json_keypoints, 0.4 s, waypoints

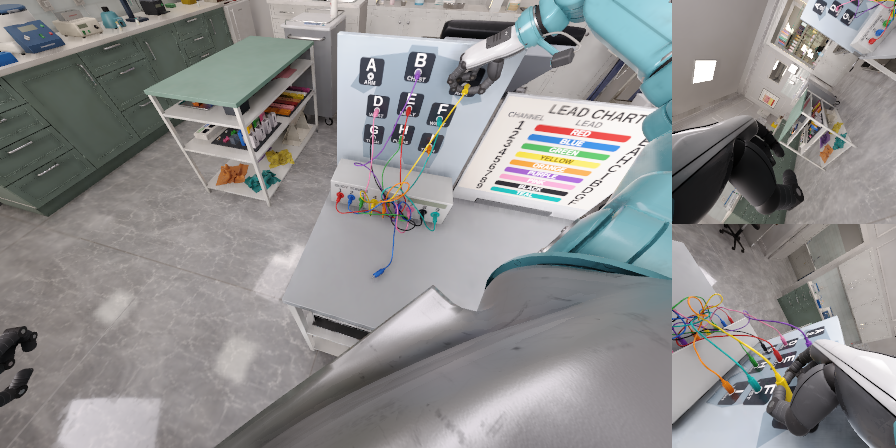R 443 -634 360, 24 -26 -94, 76 65 1, 0, tips 22 36 106, 18 58 108, 7 46 62. L 429 338 182, 55 -6 -83, -71 50 -50, 13, tips 18 -27 107, 17 -67 108, 7 -43 74. Base. Head -33 52. Camera 117 -41 597, 51 -34 -79, -55 -84 0
{"right": {"points": [414.6, -602.1, 472.4, 435.1, -640.5, 360.1, 450.6, -627.1, 360.2], "thumb": [21.5, 36.3, 105.9], "index": [18.3, 57.9, 107.8], "middle": [6.6, 45.6, 62.4]}, "left": {"points": [362.9, 345.3, 282.0, 417.3, 346.2, 173.8, 440.3, 329.9, 190.1], "thumb": [17.9, -27.4, 106.7], "index": [17.2, -66.8, 107.8], "middle": [6.7, -43.2, 73.6]}, "base": [0.0, 0.0, 0.000], "head": [-0.581, 0.908]}

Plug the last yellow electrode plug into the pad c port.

{"right": {"points": [418.3, -603.5, 470.4, 439.2, -641.8, 358.2, 454.3, -628.7, 358.3], "thumb": [20.9, 53.8, 95.0], "index": [22.4, 39.7, 96.2], "middle": [6.6, 45.6, 62.5]}, "left": {"points": [362.9, 345.2, 282.0, 417.3, 346.0, 173.9, 440.2, 329.7, 190.1], "thumb": [17.8, -27.5, 106.7], "index": [17.0, -66.6, 107.8], "middle": [6.7, -43.2, 73.7]}, "head": [-0.579, 0.908]}
